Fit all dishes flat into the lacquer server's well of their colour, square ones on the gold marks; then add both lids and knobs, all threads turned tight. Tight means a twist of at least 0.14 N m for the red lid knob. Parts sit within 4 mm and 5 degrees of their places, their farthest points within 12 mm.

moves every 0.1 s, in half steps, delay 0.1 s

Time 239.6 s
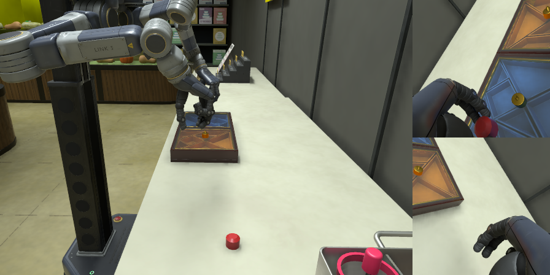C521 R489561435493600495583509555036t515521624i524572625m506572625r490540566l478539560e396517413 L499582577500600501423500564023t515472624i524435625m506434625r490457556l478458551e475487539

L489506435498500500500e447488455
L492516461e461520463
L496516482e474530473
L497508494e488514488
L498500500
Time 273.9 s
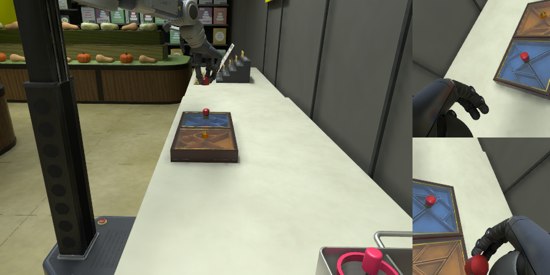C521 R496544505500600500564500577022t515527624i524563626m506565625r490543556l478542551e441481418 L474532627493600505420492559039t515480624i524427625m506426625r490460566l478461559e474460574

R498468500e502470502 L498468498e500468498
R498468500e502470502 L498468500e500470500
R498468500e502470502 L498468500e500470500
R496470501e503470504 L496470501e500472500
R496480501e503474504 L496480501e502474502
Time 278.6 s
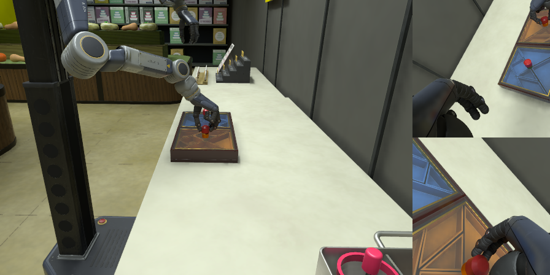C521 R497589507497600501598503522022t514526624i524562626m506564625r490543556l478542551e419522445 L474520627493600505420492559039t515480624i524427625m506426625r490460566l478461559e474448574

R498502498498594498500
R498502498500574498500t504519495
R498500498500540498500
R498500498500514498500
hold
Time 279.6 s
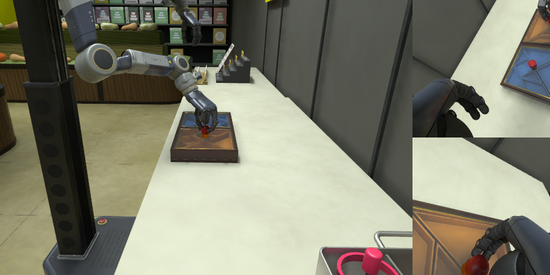C521 R497589507498600502587502451023t515526624i524563626m506565625r490543556l478542551e420527462 L478523624492600505417491554037t515479624i524428625m506427625r490460566l478461559e473448568

R498482498t500497500i500503500m500503500 L568552420503460504500t500501500i500499500m501500500e466502402
R498464498500498502500t500496500i500505500m500504500e505498491 L569556414503454504500e458508401
R498456498500484502500t500495500i500508500m500506500r500499502l500499501e500496484 L560558411503452506500e452512406
R498460500500468502500t501498500i500506500m500504500r500498506l501498505 L550560412501452506500e453512422
R496476501501456506500r500498504l501497505 L540562414501452506500e455514436
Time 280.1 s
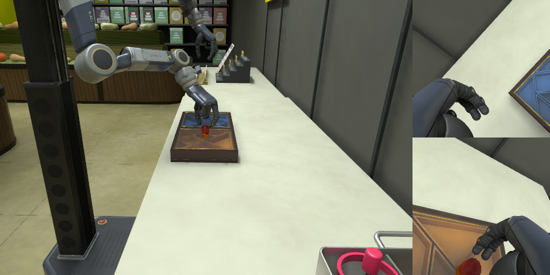C521 R497583506497600502589503455034t514521624i524569626m506570625r490543556l478542551e419527460 L496538602485599502403485519035t515478624i524428625m507428625r490460566l478461559e463450543

R498488500501446508500r500499507l501499506 L531562417501452504500e458510447
R500496500501442506500t500501500r500499505 L517562421501452504500e464506459
R500498502501442506500l500500503 L505564423499454506500e464516461
R500498502499442508500r500500502 L495572424499454506500e455550456
R498500502499440508500l500500501 L484580430499454504500e456560462
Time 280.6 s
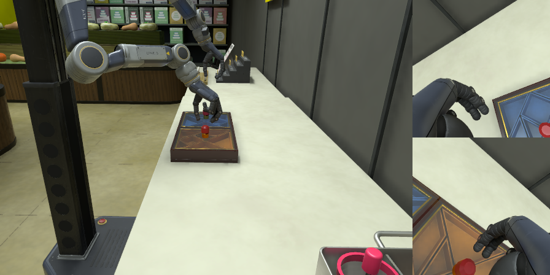C521 R497580507491600500600509504036t515521624i524573626m506572625r490540565l479539558e418525451 L503556579479598494406478474036t515478624i524428625m507428625r490460566l478461559e452453529

R498500500499440506500l500500501 L480582442498460502500e455572470
R498498502497442506500 L478580455496468503500e452586476
R499498504497442506500 L482568474496478503500e460582489
R499498506497442505500 L490550489498488500500e474562500
R497498505497442505500 L496526499e488534504
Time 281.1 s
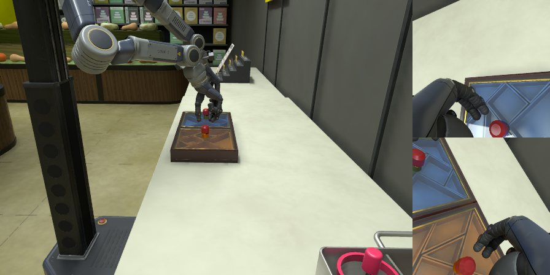C521 R497580506487599490581516556036t515521624i524573626m506572625r490541566l478539559e429515441 L498577563479597486420474446036t515478624i524428625m507428625r490460566l478461559e439474521

R497500505495440505500 L498508502
R497498505495440505500
R495498505495444505500
R497500505494450503500
R496500503494456501500
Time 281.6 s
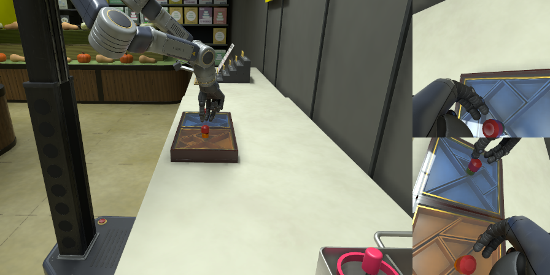C521 R497580507491597479538523590036t515521624i524573626m506572625r490541566l478539559e441505440 L498581563479597485421474444036t515478624i524428625m507428625r490460566l478461559e437478521

R496502503496466501500 L496498503
R496506503498478500500
R496504501500490500500
R498502500500496500500
R498500500
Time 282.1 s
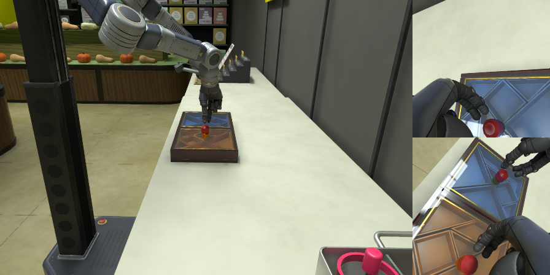C521 R497581507497597474512526596036t515521624i524573626m506572625r490541566l478539559e445504443 L498581563479597485421474444036t515478624i524428625m507428625r490460566l478461559e437478521

hold
R498498502500496498500 L498500502500496500500
R496504503500472498500 L499504504500472500500
R494508503500448500500 L497510506500446500500
R494508503498436500500e532486528 L497512506500436500500e480540503
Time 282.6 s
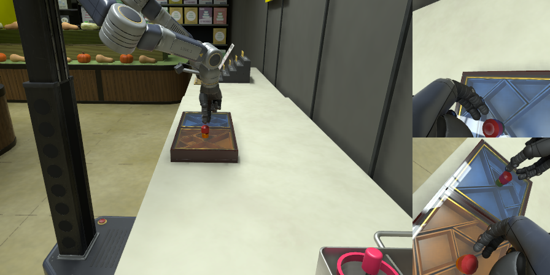C521 R497582507500597474502526597036t515521624i524573626m506572625r490541566l478539559e446504444 L498581563481597483427474437036t515478624i524428625m507428625r490460566l478461559e437478521

R494510503498428500500e535484533 L497512506500428500500e479550507
R494512501500420500500e532488544 L495514505498418500500
R494514501500412500500e531488550 L494514503498412500500
R494516501500402500500e532486556 L494516503500400500500
R494516499500392500500e531486560 L493518505500390500500
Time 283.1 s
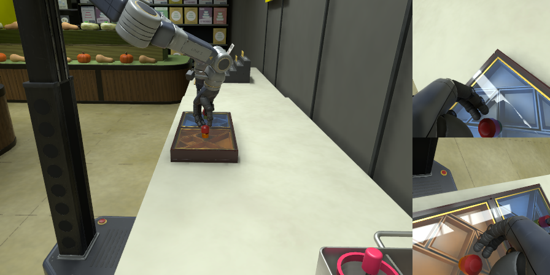C521 R497585507517596480438526574036t515521624i524573626m506572625r490541566l478539559e454500454 L498585564496596474487474404036t515478624i524428625m507428625r490460566l478461559e435487523

R494516497500388500500e527488561 L492516503500388500500
R495516497498394500500e518490554 L492516501500394500500
R498508498498436500500 L494510501500434500500
R496502501500478500500 L496502501500478500500
R496498499
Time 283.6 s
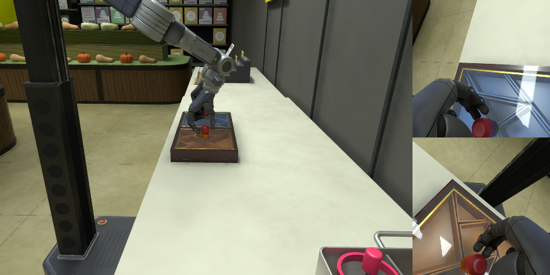C521 R497590507526597500404526496036t515521624i524573626m506572625r490541566l478539559e460497467 L498590564518597482568475431036t515478624i524428625m507428625r490460566l478461559e445490532

hold
hold
hold
R498500502t500509500i500490500m500492500 Lt500492500i500509500m499508500
Rt500512500i500487500m500488500 L498498502t500489500i500512500m499512500
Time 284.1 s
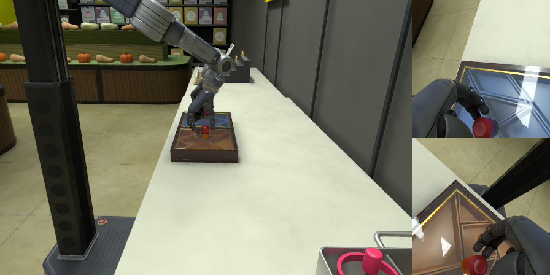C521 R496590507526597501404526494036t515521624i524573626m506572625r490541566l478539559e460497467 L498590564518597482569475432036t515478624i524428625m507428625r490460566l478461559e445490533

Rt500509500i500493499m500491500 Lt500489500i500512500m500512500
Rt500505498i499498498m500501499 Lt500498499i500499499m500500499
Rt501513495i498495497m500500497r500500497l501500498 Lt501489496i499501498m500502497r500500498l501499498
Rt501514495 L500500500t502481494i498504497m499506496r500500497
Rt501512497i499493498m500497498l501501497 Lt501488497i499504499m500505498l501499497
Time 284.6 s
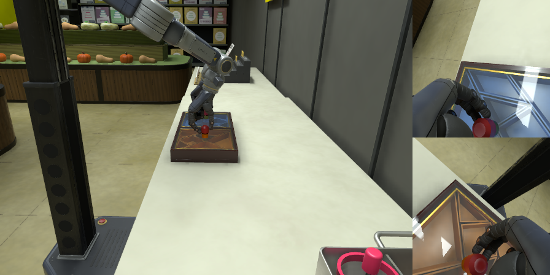C521 R496590507526597501404526495026t515526624i524568626m506566625r490541565l479539559e460497467 L498590564518597482568474432026t515474624i524434625m506432625r490460565l479461559e445490533

Rt501512498i499490498m500495499r500500497l501500497 Lt501488497i499507498m500508497r500500497
R496498503500526500500 L498498502500526498500r500500497l500500498
R499500504500572500500t502512497r500500497l500500498 L500500502500570498500m500508498l500500498
R501500504500602498500e483514466 L502500500500600500500i499506499m500507498r500500497l500500498e458508472
R501500504500610498500t503514496r500500497l500500498 L504500499500610500500
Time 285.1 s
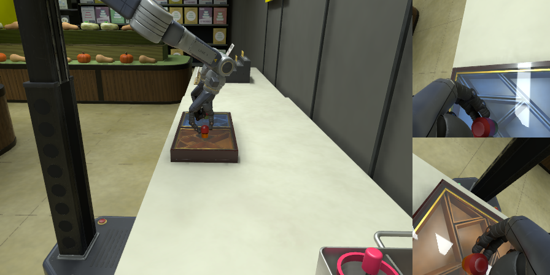C521 R496590507525597494405526519024t514527624i525567626m506565624r491540561l479539555e459499465 L498590564513597478549474417024t516473624i523434625m506433625r490460561l479460555e441491530

R502500502502606500500l500501498 L504500499500608500500t500486496i499507498m500508497r500499497l500499498e466500476
R502500502502600500500t504516495i498490497m500495498r499501497l500501498e471516454 L502500498500600500500t500484495i499508498l500499498
R502500502500594498500t504518495i498489497m500494498l500501498 L502500498500594500500t500481495i499508498m500509497r500499498l500499498
R502500502500586498500t504519495i498488497 L502500498500586500500r500499498
R502500500500578500500t503513497i498491498m500497499r500501499l500501499 L500500498500580500500l500499499e494504499
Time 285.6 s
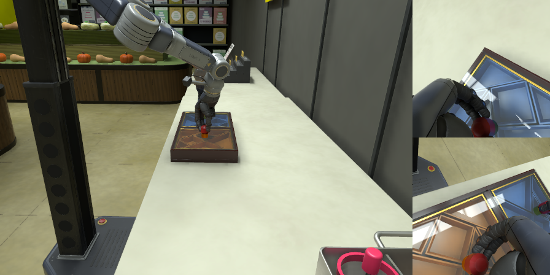C521 R497590507510597476464526590024t514527624i525567626m506565624r490541557l479541552e451503452 L498590564488597477458474413023t515473624i523435625m506433625r490459558l478459552e434490524

R502500500500578500500r500502499 L498500500500580500500t501482495r500499499e469540506
R500500500500582500500e455532482 L498500500500584500500t501487497i500505499m500507498r500498499e443580522
R500500500500586500500t503515496i498490497m500496499e432560503 L498500498500588500500t501485495i499506498m500508497e433602544
R502500498498594500500t504517495i498489497e430562516 L497500496500596500500t501483495i499507498m499509497
R502500498498602500500t504519494i498488496m500494498 L495502495498604500500t501481494i499508498
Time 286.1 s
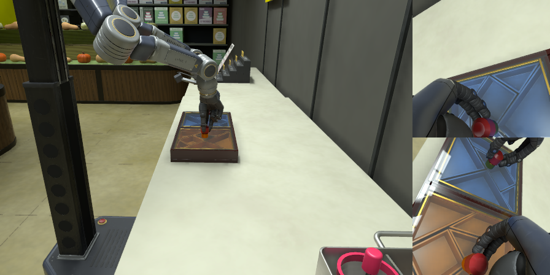C521 R497590507490597477538525589024t515527624i524567626m506565624r490543556l478542551e438512447 L498590563475597492409474469024t515473624i524435625m506433625r490457556l478458551e423503528

R501500496498608500500 L495500495498608500500
R499500496498610500500i498488497 L495500495498610500500
R497500496498612500500 L494502497498612500500e526528555
R495500497498612500500 L494500497498614500500
R495500497498612500500e502512540 L494500497500614502500e544508542
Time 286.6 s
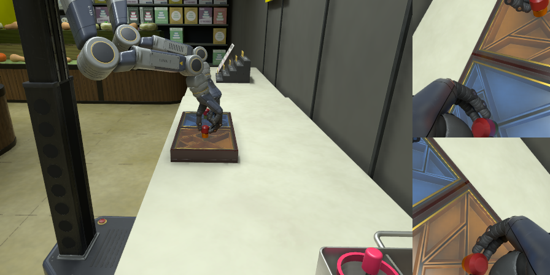C521 R497590506474597497596526513024t515527624i524567626m506564624r490543556l478542551e424524455 L498590563481597517426474562023t515473624i524436625m505434625r490457556l478458551e422517543

R495500497498612500500 L492502499500612502500
R494500497498612500500 L492500501500612502500e545496532
R492500497498612502500 L492500501500612502500e542492528
R492500499500612502500 L492500503500612502500e538492527
R492500499500612500500t504517496i498488497m499496499 L492500503500614502500e532492524
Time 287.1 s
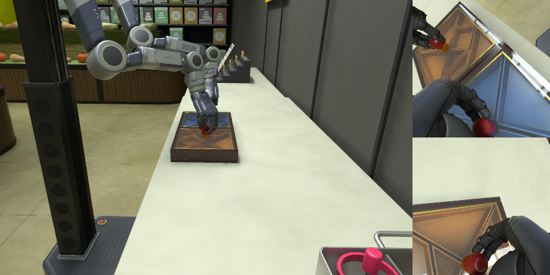C521 R497590506485597521557526422024t515527624i524567626m506564624r490543556l478542551e428525466 L497590564506596526519474595023t516473624i524436625m505434625r490457556l478458551e433518553

R492500501500612500500t503515496i498489497m500497499 L494500503500614502500t499481494e525492521
R492500501500612502500t504517495i498488497m500496499 L495500505500612502500
R492500503500588502500t503515496i498490497m500497499 L495500507500588502500
R494500503500552500500t503513496m500498499 L497500505502554502500
R496500501502532500500 L496500503502534500500
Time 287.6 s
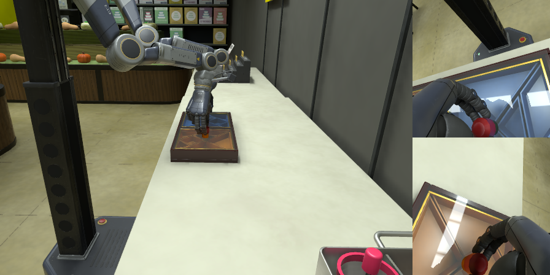C521 R496590507510597523464525410024t516527624i524567626m506564625r490543556l478542551e437521478 L497590564524597508590474535023t515473624i524435625m505434625r490457556l478458551e438517558

R496500499502526500500t503515496m500497499 L496500503502528500500
R498500500500526500500t503514497i499491498m500498500 L498500502502526500500e500510528
R498500500500526500500 L498500502500526500500e498520555
R498498500500526500500 L498500502500526500500t499487497i499504499m501506498e501518564
R498500500500526500500t503516496i498490498m500497499 L498500502500526500500t499486496i499505499e505510564
